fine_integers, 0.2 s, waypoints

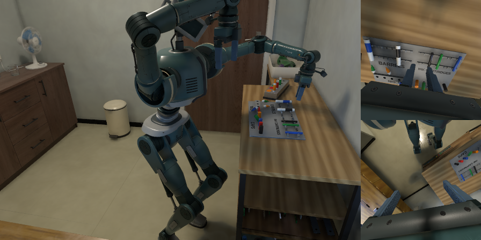R 327 -131 1239, 0 0 -100, 0 100 0, 110. L 484 394 946, -13 -4 -99, 33 -94 0, 29. Base. Camera 738 -977 1486, -53 71 -45, 82 58 -5
32703,-13053,123936,-5,31401,-16,11000,48448,39405,94579,30703,5209,-2150,2895,0,0,0

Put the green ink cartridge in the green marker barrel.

32725,-13055,123930,-6,31414,-2,11000,51421,34639,93532,29898,5738,-4740,2895,-6,0,0
